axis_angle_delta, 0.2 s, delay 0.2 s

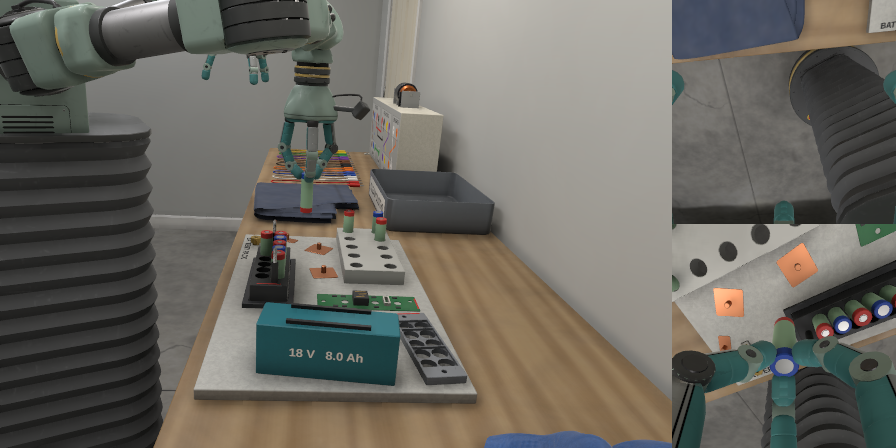R 439 -275 189, 0 0 -100, -98 -19 0, 15, tips 0 -15 145, 13 8 146, -14 8 145. L 440 103 331, 0 0 -100, 0 -100 0, 142, tips 0 82 147, 71 -41 147, -71 -41 147. Base. Camera 60 -1074 379, 46 83 -30, 88 -47 6

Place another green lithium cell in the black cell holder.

right position: -8.2 -2.6 -0.5; rotation: -0.04 1.00 0.05 0.4; gripper: 0.0; thumb: 0.0 1.5 -0.8; index: -2.0 -1.1 -1.3; middle: 2.0 -1.1 -1.3
left position: 0.0 0.0 0.0
base: 0.0 0.0 0.0
